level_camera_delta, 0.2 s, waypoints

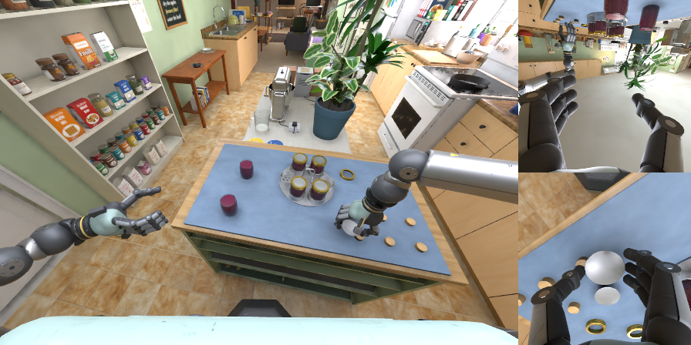R 333 591 271, -1 100 1, -81 -1 59, 58, tips 0 -38 145, 23 36 147, 0 38 147, -23 36 147. L -294 428 265, 90 2 43, -43 -1 90, 84, tips 0 51 145, 23 -50 146, 0 -50 147, -23 -50 147. Base. Camera 1543, 0 74 67, 100 0 0

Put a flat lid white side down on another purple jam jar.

R453486510500495500497t500501500i500501500m500498500r500500500 L499500501500500499501t500499500i500499500m500500500r500500500 B500500500
